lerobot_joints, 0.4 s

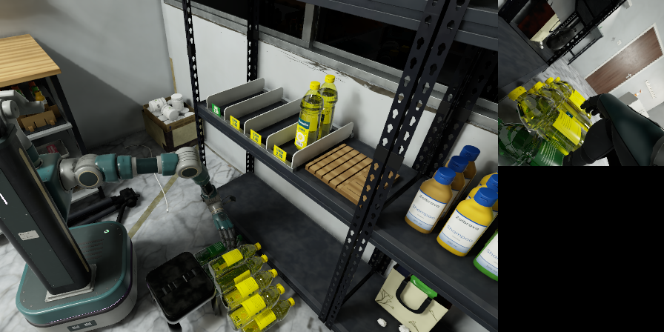R joints -10 88 -64 75 -97 79 -29, -30 -632 180, -48 7 -87, -84 -32 44, 91, tips 15 -6 124, 21 100 125, 4 100 125, -13 101 122, -27 97 106. Torso joints 138. Base. Camera -889 -469 1360, 74 -22 -64, -27 -96 1
{"j1.pos": -9.5, "j2.pos": 87.6, "j3.pos": -64.2, "j4.pos": 74.6, "j5.pos": -96.7, "j6.pos": 78.5, "j7.pos": -29.1, "grip.pos": 95, "thumb_x.pos": 14.9, "thumb_y.pos": -6.4, "thumb_z.pos": 124.0, "index_x.pos": 20.8, "index_y.pos": 100.1, "index_z.pos": 125.3, "middle_x.pos": 4.0, "middle_y.pos": 99.8, "middle_z.pos": 125.5, "ring_x.pos": -12.9, "ring_y.pos": 100.9, "ring_z.pos": 121.7, "little_x.pos": -27.3, "little_y.pos": 97.0, "little_z.pos": 106.0, "t1.pos": 138.4, "forward.pos": 0.0, "left.pos": 0.0, "turn_left.pos": 0.0}

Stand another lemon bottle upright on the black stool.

{"j1.pos": -10.4, "j2.pos": 83.7, "j3.pos": -64.8, "j4.pos": 69.6, "j5.pos": -96.7, "j6.pos": 76.6, "j7.pos": -28.7, "grip.pos": 95, "thumb_x.pos": 14.9, "thumb_y.pos": -6.7, "thumb_z.pos": 124.1, "index_x.pos": 20.7, "index_y.pos": 99.7, "index_z.pos": 125.3, "middle_x.pos": 4.0, "middle_y.pos": 100.0, "middle_z.pos": 125.5, "ring_x.pos": -12.9, "ring_y.pos": 101.1, "ring_z.pos": 121.7, "little_x.pos": -28.1, "little_y.pos": 100.3, "little_z.pos": 104.2, "t1.pos": 138.4, "forward.pos": 0.0, "left.pos": 0.0, "turn_left.pos": 0.0}
